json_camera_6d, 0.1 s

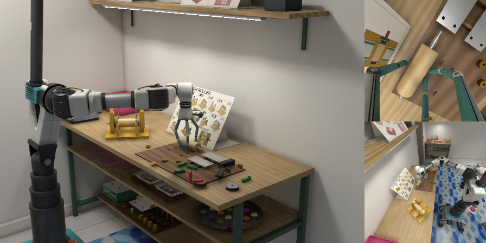R 19 122 2415, 1 96 29, -77 19 -60, 50, tips 0 -63 200, 14 8 199, -13 8 199. Base. Camera 1663, -1 -96 -29
{"arm": {"position": [0.019, 0.122, 2.415], "rotation": [0.632, 0.220, -0.743, -0.775, 0.189, -0.603], "gripper": 0.050, "thumb": [0.000, -0.063, 0.200], "index": [0.014, 0.008, 0.199], "middle": [-0.013, 0.008, 0.199]}, "base": [0.000, 0.000, 0.000]}

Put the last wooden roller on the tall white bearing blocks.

{"arm": {"position": [0.022, 0.127, 2.418], "rotation": [0.632, 0.220, -0.743, -0.775, 0.192, -0.603], "gripper": 0.050, "thumb": [0.000, -0.064, 0.200], "index": [0.014, 0.009, 0.199], "middle": [-0.014, 0.008, 0.199]}, "base": [0.000, 0.000, 0.000]}
